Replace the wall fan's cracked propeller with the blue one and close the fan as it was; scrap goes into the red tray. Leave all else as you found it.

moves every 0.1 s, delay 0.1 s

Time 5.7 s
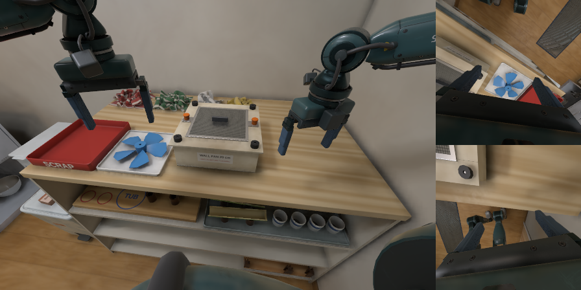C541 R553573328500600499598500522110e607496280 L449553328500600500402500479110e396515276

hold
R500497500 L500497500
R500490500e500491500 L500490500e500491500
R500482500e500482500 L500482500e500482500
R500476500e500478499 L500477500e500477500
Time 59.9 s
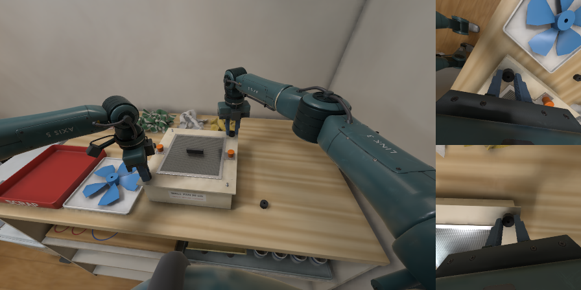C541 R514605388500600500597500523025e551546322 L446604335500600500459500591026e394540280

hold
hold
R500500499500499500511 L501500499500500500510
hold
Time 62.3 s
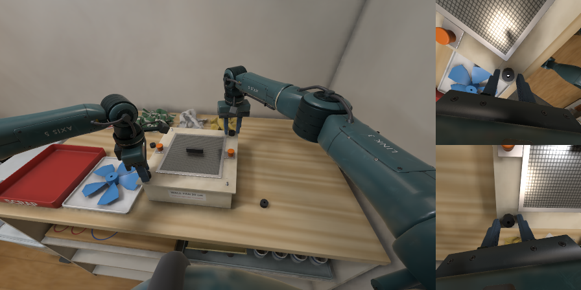C541 R514604388500600500400500509036e551546322 L446603335500600500509500400036e394541280

R500500500500559500500 L500500500500559500500
R500500500500559500500 L500500500500559500500
R500501500500559500500 L500500500500559500500
R500500500500559501500 L500500500500559500500
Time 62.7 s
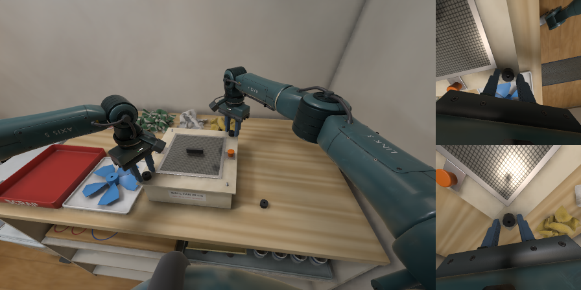C541 R514605388500600500444500583036e550546322 L446604335500600500428501431036e394542280

R500500500500546501464 L500500500500546501464
R500500500500523500500 L500500500500523501500
hold
hold
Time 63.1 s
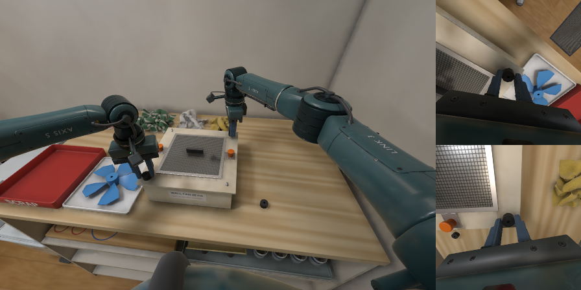C541 R514605388500600500495500600026e550546322 L446604335500600500403500478026e394542280

R500500499499486500500 L500500500500486500500
R500500499499462500500 L500500500500462500500
R500500499500446500500 L500500500500446500500e500498501
R500500499500441500500 L500500500500442500500
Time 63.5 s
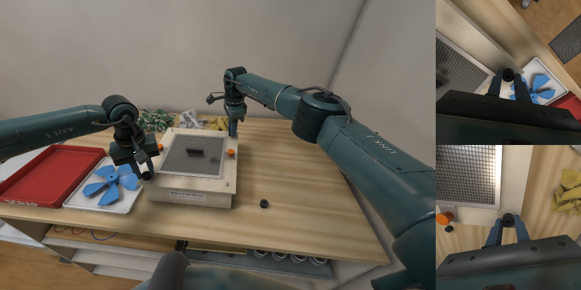C541 R514605388500600500459500591026e550546322 L446604335500600500417500444025e394542280

R500499499500440499500 L499500499500441500500
R500499498500440499500 L499500499500440500500
R500499498500440500500 L499500499500440500500e500498500
R500499498499440500500 L499500499501441500500
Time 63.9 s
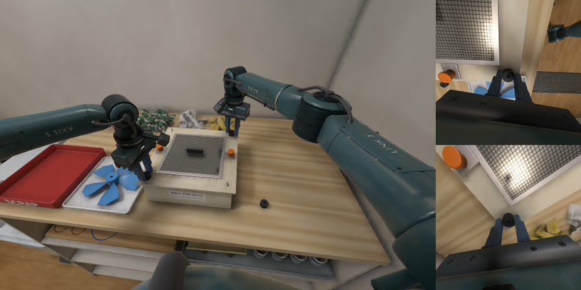C541 R514605388500600500403500526026e551546322 L446603334500600500492500400025e394541280

R500499498500441499500 L499500499501441500500
R501499498500440499500 L499500499500441500500
R501499498499440499500e500500499 L500500499500441500500e500497500
R501499498499440499500 L500500499500440500500
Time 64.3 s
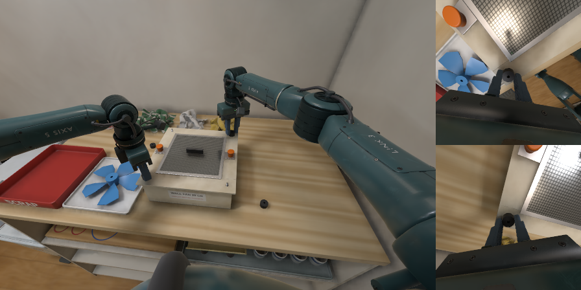C541 R514605388499600500419500441026e550546322 L446603335500600500572500431025e394541280

R501499498500440499500 L499500499500440500500
R501499499500440499500 L499500499500441500500
R501499499500440499500 L500500499500441500500
R501499499500440499500 L500500499500440500500
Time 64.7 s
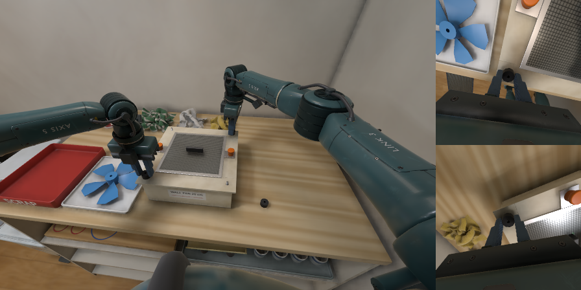C541 R514603388499600500496500400026e550545322 L446602335500600500599500513025e394539280

R501499499500440499500 L500500499500440500500
R501499499501441499500 L500500499500441500500e500498500
R501499499501441500500 L500500499500441500500
R501499499500440500500 L500500499500441500500
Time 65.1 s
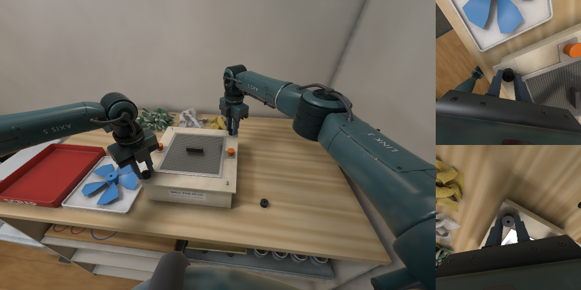C541 R514604388500600500575500434026e551545322 L446603335500600500552500586025e394540280

R501499499500440500500 L500500499500441500500
R501499500500440500500 L500500499500441500500e500497500
R501499500500453499500 L500500499500454500500
R500499500500477500500 L500500499500478500500
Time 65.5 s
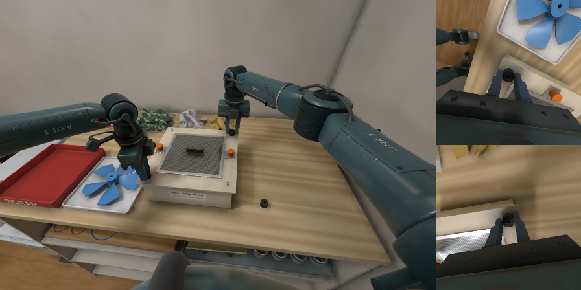C541 R514605388500600500599500515026e550545322 L446603335500600500468500595025e394540280

L500500499500494500500
hold
hold
hold
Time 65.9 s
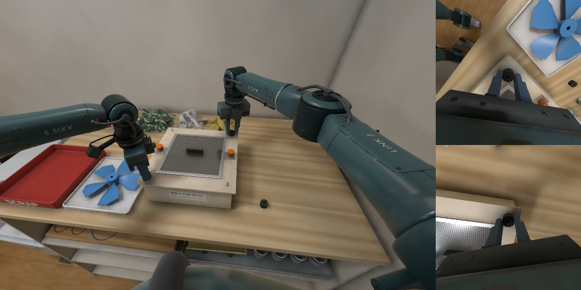C541 R514605388500600500597500526026e550545322 L446603335500600500457500590025e394540280

hold
hold
R500498499
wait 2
R500498500500500500510 L500500499500500500511
hold
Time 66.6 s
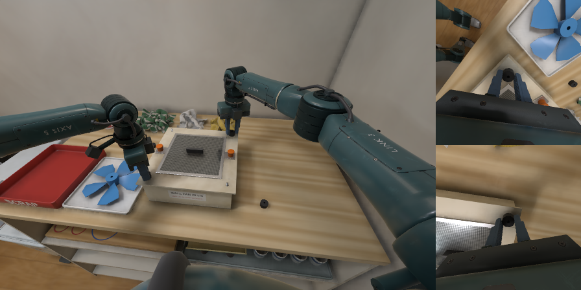C541 R514605388500600500597500526026e550545322 L446603334500600500458500591026e394540280

hold
hold
R500501500500504500500 L500500501500505500500
R500501499500525500500 L500499501500525500500
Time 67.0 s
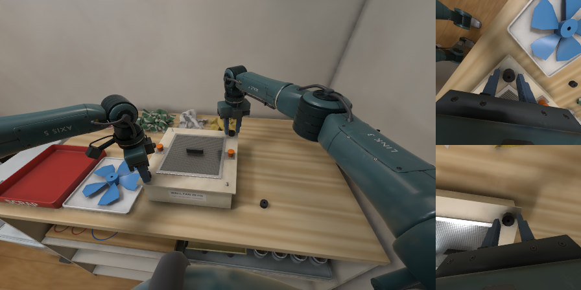C541 R514604388500600500597500525036e550545322 L446603334500600500458501591036e394540280

R500501499500547500500 L500499500500547500500
R500500500500557500500 L500500500500557500500
R500500501500559500500 L500500500500559500500
R500500500500559500500 L500500500500559500500
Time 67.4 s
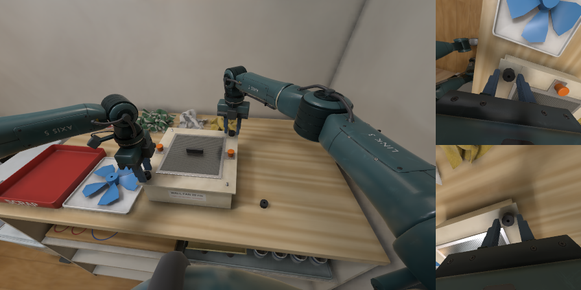C541 R514604388500600500591500458036e550545322 L446603334500600499526500597036e394540281

R500500500500559500500 L500500500500559500500
R501500500500559500500 L500500500500559500500
R500500500500559500500 L500500500500559500500
R500500500500559501500 L500500500500559500500
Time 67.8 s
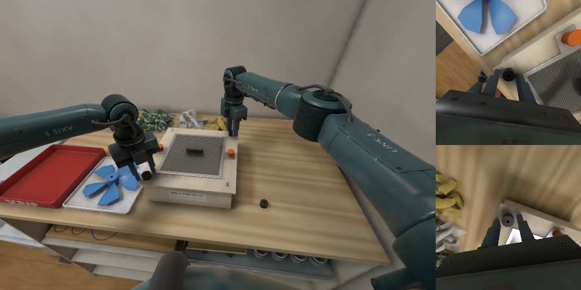C541 R514604388500600500524500403036e550545322 L446603334500600500591500541036e394541281

R500500500500559501500e502500500 L500500500500559500500e500497500
R500500500500559500500 L500500500500559500500
R500500500500559500500 L500500500500559500500
R500500500500560500500 L500500500500559500500
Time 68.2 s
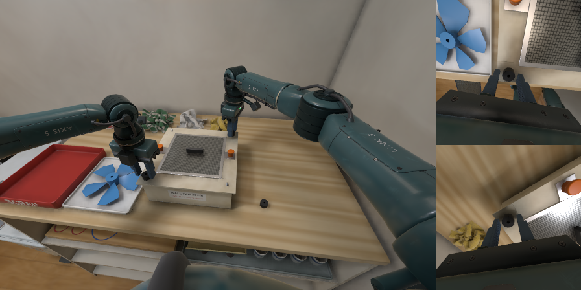C541 R514604388500600500440500420036e550545322 L446603334500600500589500455036e394541280

R500500500500560500500 L500500500500559500500
R500500500500559500500 L500500500499560500500
R500500500500559500500 L500500500499560500500
R500500500500559500500 L500500500500559500500
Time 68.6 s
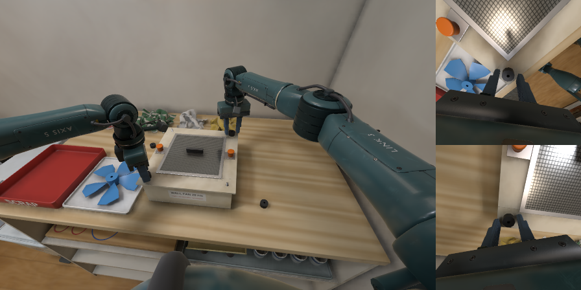C541 R514604388500600500400500497036e550545322 L446603335500600500520500402036e394541280

R500500500500555500464 L500500500500555500464
R500500500500534500500 L500500500500534500500
R500500500500512500500 L500500500500512500500
hold
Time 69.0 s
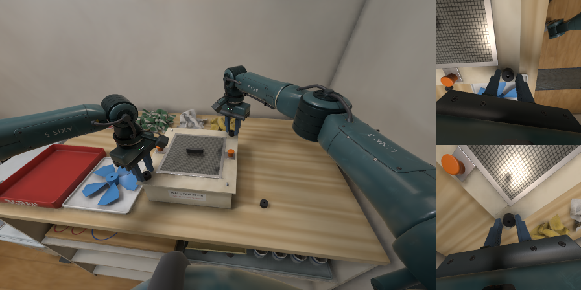C541 R514604388500600500418500557026e550545322 L446603335500600500458500409027e394542280

R501500500500496500500 L500500499500496500500
R501500500500475500500e501500500 L500500499500475500500e501497500
R501500500500453500500 L500500499500453500500
R501499500500443500500 L500500499500442500500
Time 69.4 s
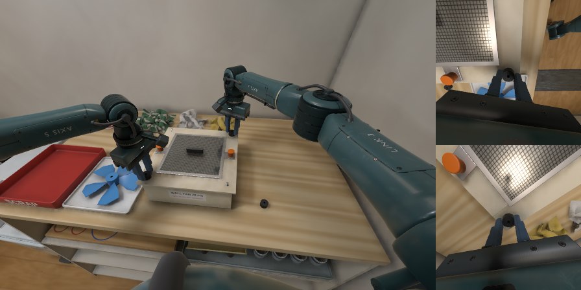C541 R514603388500600500406500535025e550544322 L446602335500600500481500402026e394540280

R500499500500441500500 L500499499500440500500
R500499500500441500500 L500499499500440500500
R500499500500441500500 L500499499500440500500e500498500
R500499500500441500500 L500499499500440500500
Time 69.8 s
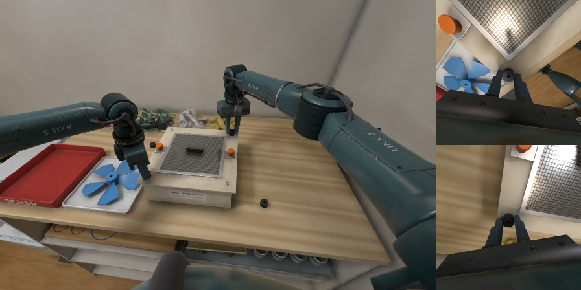C541 R514603388500600500414500450025e550544322 L446602335500600500564500423026e394540280

R500498499500440500500 L500499499500440500500
R500498499500440500500 L500498499500440500500
R500498499500441500500 L500498499500440500500e500497500
R500498499500441500500 L500498499501440500500
